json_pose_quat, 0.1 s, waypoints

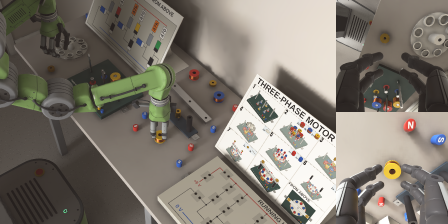R 482 -385 832, 0 0 -100, 66 75 0, 34, tips 19 -25 147, 18 25 147, -18 25 146, -18 -24 146. L 374 135 890, 0 0 -100, 89 46 0, 32, tips 19 24 146, 18 -24 146, -18 -25 146, -18 25 147. Base. Camera -66 -1147 2005, 40 52 -75, 80 -60 0
{"right": {"position": [0.482, -0.385, 0.832], "rotation": [0.002, -0.353, -0.936, 0.000], "gripper": 0.034, "thumb": [0.019, -0.025, 0.147], "index": [0.018, 0.025, 0.147], "middle": [-0.018, 0.025, 0.146], "ring": [-0.018, -0.024, 0.146]}, "left": {"position": [0.374, 0.135, 0.890], "rotation": [0.002, 0.522, 0.853, -0.001], "gripper": 0.032, "thumb": [0.019, 0.024, 0.146], "index": [0.018, -0.024, 0.146], "middle": [-0.018, -0.025, 0.146], "ring": [-0.018, 0.025, 0.147]}, "base": [0.000, 0.000, 0.000]}

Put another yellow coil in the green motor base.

{"right": {"position": [0.482, -0.385, 0.830], "ring": [-0.018, -0.025, 0.146]}, "left": {"position": [0.374, 0.134, 0.890], "rotation": [0.000, 0.525, 0.851, 0.000], "gripper": 0.033}}
